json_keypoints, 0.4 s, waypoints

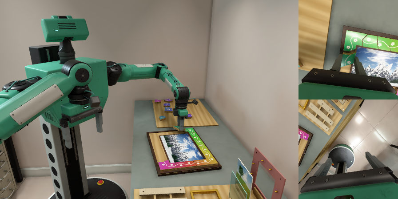R 448 -225 293, 0 -1 -100, 0 -100 1, 110. L 450 421 53, 0 0 -100, 71 -70 0, 38. Base. Camera 981 -581 638, -57 75 -35, 80 60 -1
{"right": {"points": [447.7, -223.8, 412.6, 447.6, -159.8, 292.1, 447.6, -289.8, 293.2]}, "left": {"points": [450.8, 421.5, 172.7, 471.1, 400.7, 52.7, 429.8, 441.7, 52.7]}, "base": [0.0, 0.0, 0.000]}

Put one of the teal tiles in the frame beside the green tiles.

{"right": {"points": [447.6, -225.0, 412.7, 447.4, -159.9, 292.7, 447.4, -289.9, 292.6]}, "left": {"points": [451.2, 421.6, 159.0, 467.9, 404.3, 39.0, 433.7, 438.2, 39.0]}, "base": [-0.2, 0.2, 0.000]}
